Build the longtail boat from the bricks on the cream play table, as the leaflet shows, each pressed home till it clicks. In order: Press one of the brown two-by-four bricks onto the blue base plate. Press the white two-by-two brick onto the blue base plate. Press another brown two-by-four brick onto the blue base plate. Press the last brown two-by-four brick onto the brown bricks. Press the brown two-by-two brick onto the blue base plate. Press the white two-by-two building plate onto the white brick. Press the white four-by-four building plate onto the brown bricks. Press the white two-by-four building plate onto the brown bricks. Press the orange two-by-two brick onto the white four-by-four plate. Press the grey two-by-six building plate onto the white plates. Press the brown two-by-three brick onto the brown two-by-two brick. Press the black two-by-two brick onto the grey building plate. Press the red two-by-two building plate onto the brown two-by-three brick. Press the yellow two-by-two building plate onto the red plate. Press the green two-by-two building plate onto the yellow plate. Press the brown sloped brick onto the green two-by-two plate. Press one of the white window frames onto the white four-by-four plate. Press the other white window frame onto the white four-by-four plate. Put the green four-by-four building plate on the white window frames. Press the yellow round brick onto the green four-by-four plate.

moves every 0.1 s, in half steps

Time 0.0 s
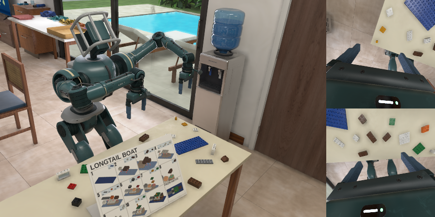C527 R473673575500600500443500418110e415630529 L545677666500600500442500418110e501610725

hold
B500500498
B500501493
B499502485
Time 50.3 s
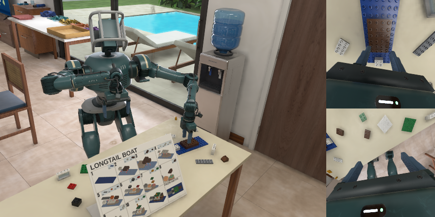C527 R448673569500600500410500456110e375629557 L544724593500600499532499405054e553661668

L418502439502540500500
L418502437500540500500e476502429
L416502437500538500500
L418500437500538500500
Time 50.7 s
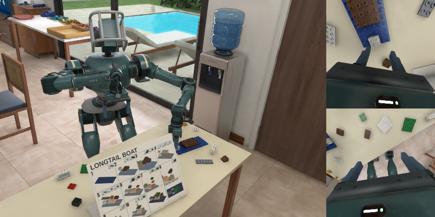C527 R448673569500600500410500456110e375629557 L526724579500600500503500400054e547662651

L424502444500536502500
L436504452500530502500
L457512467500520500500
L475522483498512500500
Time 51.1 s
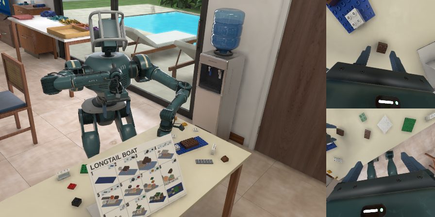C527 R448673569500600500410500456110e375629557 L512725569500600501481501402054e540664639

L492516492
L498506498
hold
hold
hold
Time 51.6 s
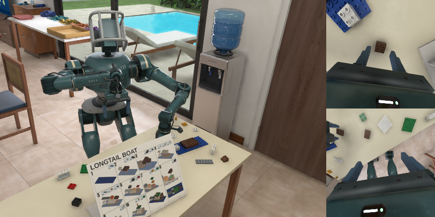C527 R448673569500600500410500456110e375629557 L511728569500600500479500402054e539665638

L500516500
L502530502
L500538502
L500534502e496508496
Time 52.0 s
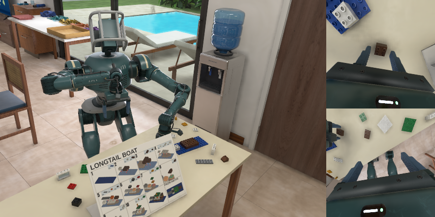C527 R448673569500600500410500456110e375629557 L512733569499600500479500402054e538668639

L500522500
hold
hold
L500500500500500500460
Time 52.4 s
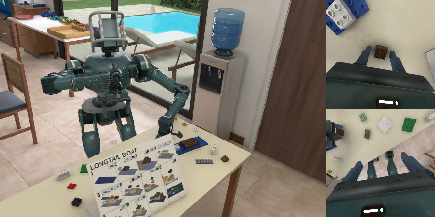C527 R448673569500600500410500456110e375629557 L511735569500600500479499402054e538668638

L500500500500500500460
L500500500500500500460
hold
hold
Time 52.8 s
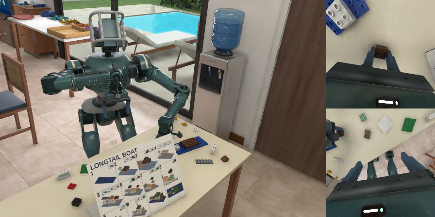C527 R448673569500600500410500456110e375629557 L511735569500600500479499402031e538668638

hold
hold
hold
L500478500
L502456502
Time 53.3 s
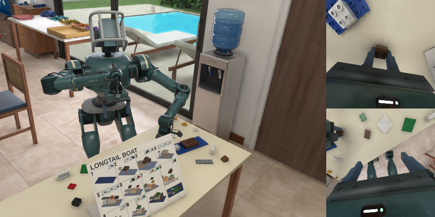C527 R448673569500600500410500456110e375630557 L511732569500600499479499402030e538667638

L510446506500496500500
L521450515502492500500
L541466531502482500500
L560486546500474500500
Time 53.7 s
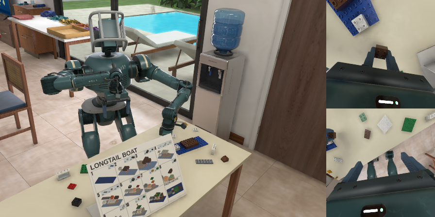C527 R448673569500600500410500456110e375629557 L518724574500600500488500401030e542663643

L576496556500470500500
L580498559500468500500e534490567
L582498559502466500500e530486569
L582498561502466500500e526488571
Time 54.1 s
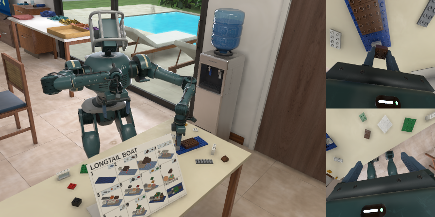C527 R448673569500600500410500456110e375629557 L535723586500600500512500401030e550661657

L584498561500466500500e522490571
L582498561500466500500e518488571
L582498561500466500500
L580498559502466500500
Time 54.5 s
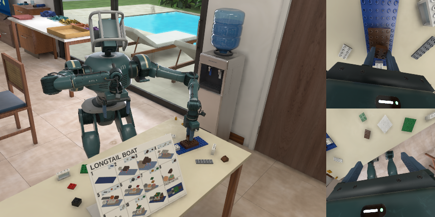C527 R448673569500600500410500456110e375629557 L553723599500600500537500407030e554659672

L574498554500470500500
L562500546500474498500
L543512531500482498500
L525520517500490500500
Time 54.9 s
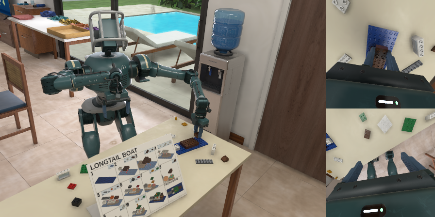C527 R448673569500600500410500456110e375629557 L564723607500600500552500414030e555658681

L508516508
hold
hold
hold
hold
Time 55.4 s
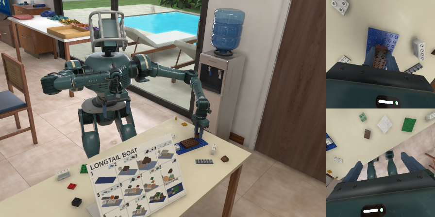C527 R448673569500600500410500456110e375629557 L565725608500600500553500415030e555659682

L502514500
L502528500
L500534500
L500532500
